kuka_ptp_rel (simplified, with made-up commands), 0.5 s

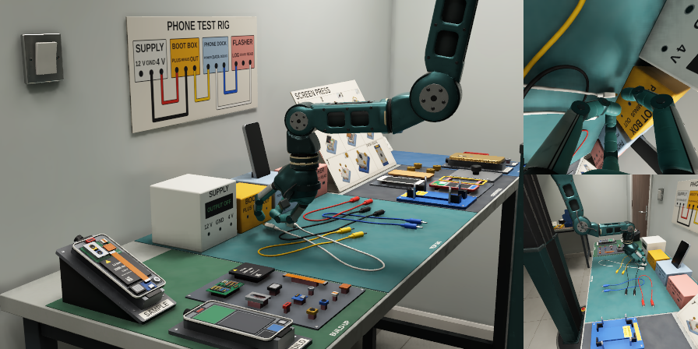R joints -17 2 84 1 -87 28, 456 72 32, 61 -11 -78, 77 -14 62, 25, tips 0 8 138, 24 14 152, -23 14 152. Torso joints 819. Base. Camera -381 1265 454, 57 -79 -22, -81 -59 -1

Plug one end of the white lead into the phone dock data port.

PTP_REL {A1 -0.73, A2 1.34, A3 -7.28, A4 -0.87, A5 7.64, A6 1.28}
GRIP(24.5)
SET_thumb({thumb_x 0.0, thumb_y 0.2, thumb_z -1.4})
